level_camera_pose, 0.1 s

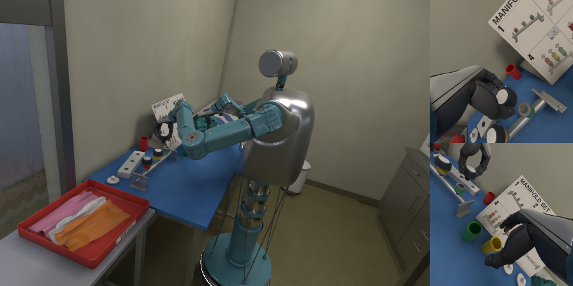R 9 556 1396, -5 100 1, -99 -5 15, 75, tips 15 2 124, 21 92 125, 4 92 125. L -178 564 1215, -2 100 1, 90 2 -44, 43, tips 15 -15 125, 21 -73 125, 4 -72 125. Base. Camera 724, 7 41 91, 98 -17 0
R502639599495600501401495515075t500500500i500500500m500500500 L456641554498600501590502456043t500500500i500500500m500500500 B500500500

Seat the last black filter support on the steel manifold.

L459642554498600501590502456028t501481497i499512498m501506499
